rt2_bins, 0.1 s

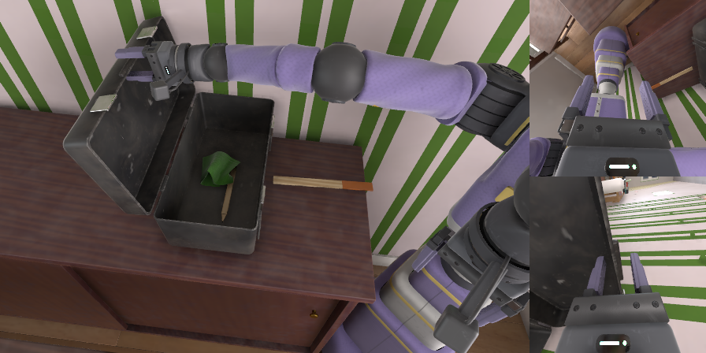R 428 -641 326, 70 -70 -14, 10 -10 99, 36. L 327 -27 337, 0 0 -100, 0 -100 0, 68. Camera 591 -60 707, -41 -46 -78, -78 63 4

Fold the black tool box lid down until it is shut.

0 128 128 128 128 128 128 131 128 128 128 128 128 128 0
